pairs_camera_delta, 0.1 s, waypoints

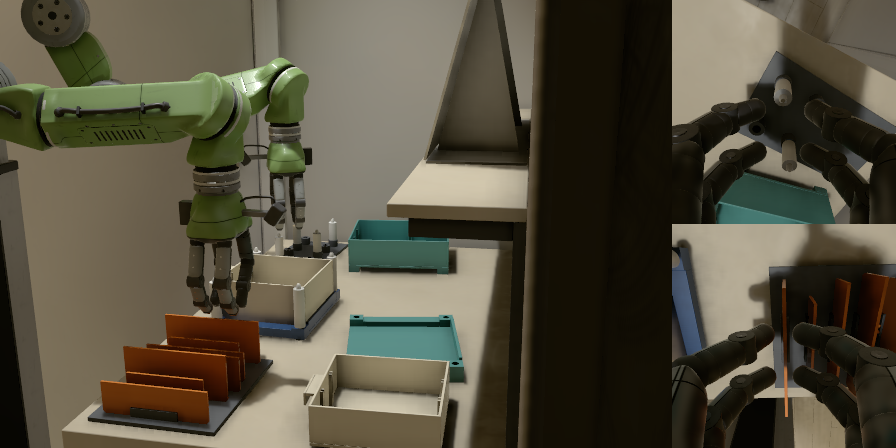R -148 102 1047, 2 97 25, -25 25 -93, 12, tips 18 -14 147, 18 14 146, -18 14 146, -18 -14 146. L -90 -8 1486, 2 97 25, -17 -24 95, 27, tips 19 22 146, 18 -21 146, -18 -21 146, -18 21 146. Base. Camera 447, -2 -97 -25

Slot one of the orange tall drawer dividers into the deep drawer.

R: position x=-1 y=+14 z=+3 rotation rx=-0.2 ry=+0.3 rz=+0.2 grip=+1 thumb thumb_x=+0 thumb_y=+0 thumb_z=+1 index index_x=+0 index_y=+0 index_z=+0 middle middle_x=+0 middle_y=+0 middle_z=+0 ring ring_x=+0 ring_y=+0 ring_z=+0 | L: position x=+0 y=+0 z=-1 rotation rx=-0.2 ry=+0.4 rz=+0.2 grip=+1 thumb thumb_x=+0 thumb_y=+0 thumb_z=+0 index index_x=+0 index_y=+0 index_z=+0 middle middle_x=+0 middle_y=+0 middle_z=+0 ring ring_x=+0 ring_y=+0 ring_z=+0 | base forward=+1 left=+0 turn_left=+0.0
